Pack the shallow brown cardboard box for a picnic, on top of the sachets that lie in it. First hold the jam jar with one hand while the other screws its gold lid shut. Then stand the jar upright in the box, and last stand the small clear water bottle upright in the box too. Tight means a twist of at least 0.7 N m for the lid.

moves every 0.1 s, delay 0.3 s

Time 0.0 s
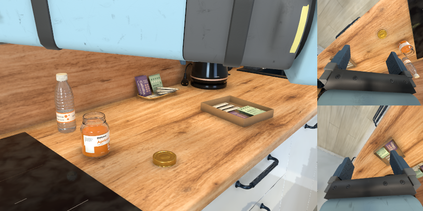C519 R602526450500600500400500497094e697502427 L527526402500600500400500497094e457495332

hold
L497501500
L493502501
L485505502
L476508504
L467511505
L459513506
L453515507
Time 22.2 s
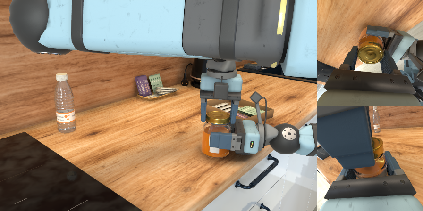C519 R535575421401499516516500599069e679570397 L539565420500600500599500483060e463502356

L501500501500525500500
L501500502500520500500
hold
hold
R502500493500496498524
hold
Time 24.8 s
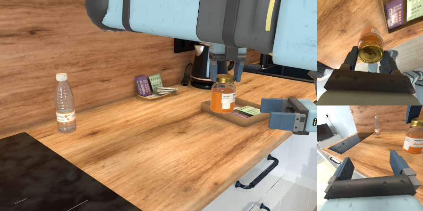C519 R566558416401500514514500599093e700591375 L551549461500600500600500508059e483496388

L514501548501483501500e541503530
L513502542501485500500e538503525
L510505535501488500500e534504520
L507507527501490500500
L505506520501492500500
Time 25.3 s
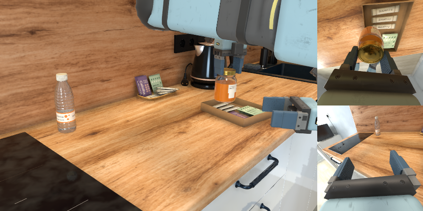C519 R567557416401500514514500599093e701591375 L560550491500600499590500543059e508498408

L503504512501495501500
L502502507
L501500503500499500500
hold
hold
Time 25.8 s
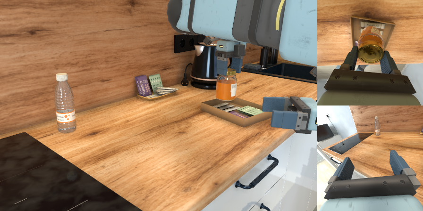C519 R567557416401500514514500599093e701591375 L564554503500600500583500556059e518500413

hold
hold
L500501499
L501505498
L502510497
L502513497
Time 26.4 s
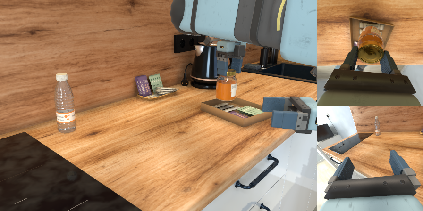C519 R567557416401500514514500599093e701591375 L564554503500600500583500556059e520501414

L501513498
L501510498
L501507499
L500503499
L500502500
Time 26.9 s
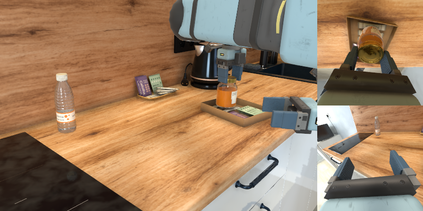C519 R567557416401500514514500599093e701591375 L565561502500600500583500556059e519504414

L500502500500500500500
hold
hold
hold
hold
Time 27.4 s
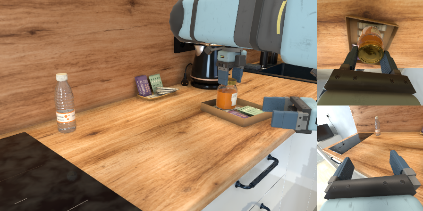C519 R567557415401500514514500599093e701591375 L565562502500600500583500556059e519505414

L500503500500500500521
hold
hold
hold
L500499500
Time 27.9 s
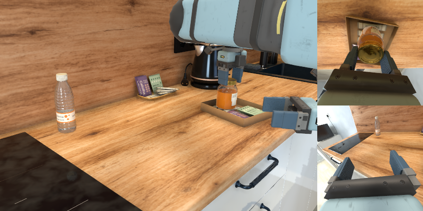C519 R567557415401500514514500599093e701591375 L565562502500600500583500556068e519505414

L500495500
L500491500e500492501
L498483499
L495477498500499500484
L486477495500496500500
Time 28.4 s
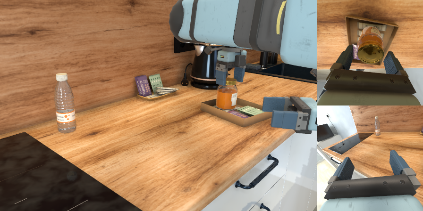C519 R567557416401500514514500599093e701592375 L565561502500600500583500556080e519504414

L475482491500494500500
L463487487500492500500
L454490484500489500500e465493480
L450492482499488500500e464492476
L450493482499488499500e466495476
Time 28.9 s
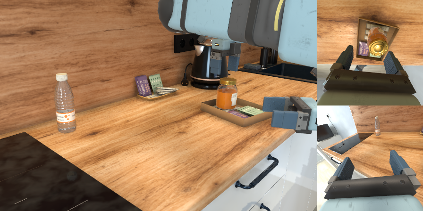C519 R567557416401500514514500599093e701592375 L554551498500600501577500563065e509499409

L450494482500488500500e467497474
L449494482500488500500e469496473
L449493482500487500500
L449492482500487500500
L449493482499488500500
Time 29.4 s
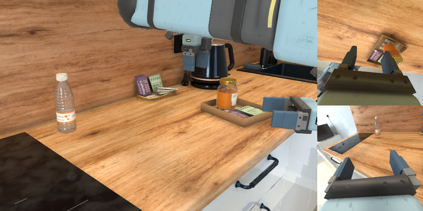C519 R567558415401500514514500599093e701591375 L529547489500600501562500578064e494496398

L449493482499488500500e479497475
L449493483500488500500e480496474
L450493482500488500500e482498476
L450494482500488500500e484498477
L449493482500488501500
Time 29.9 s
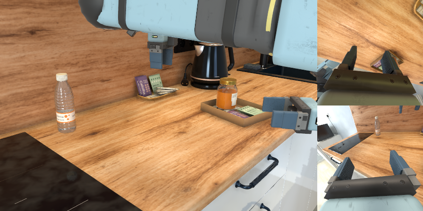C519 R567557416401500514514500599093e701591375 L498542479500600500540499592064e477495381

L449493482499488501500
L450493482500488500500
L450493483500488500500
L450494482500488500500e492498485
L452496483500489500500e494496487
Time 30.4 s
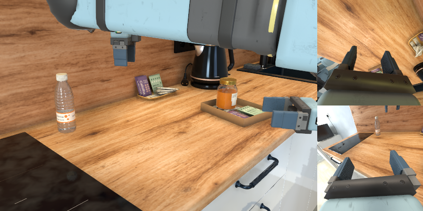C519 R567557415401500514514500599093e701591375 L472539470500600500520500598064e470495371

L454498484500491501500
L456501485500493501500
L458504485500495500500
L463504487500496500500
L469503489500496500500
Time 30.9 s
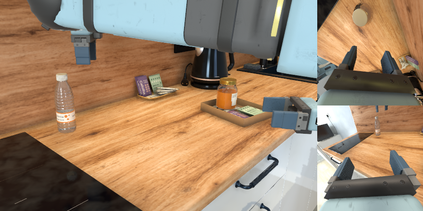C519 R567557415401500514514500599093e701592375 L443537460500600500499500600064e466495362

L479502492500497501500
L487501495
L494501498
hold
hold
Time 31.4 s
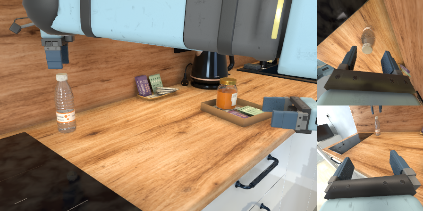C519 R567557415401500514514500599093e701592375 L429539455500600500493500600064e465496362

hold
hold
hold
hold
hold
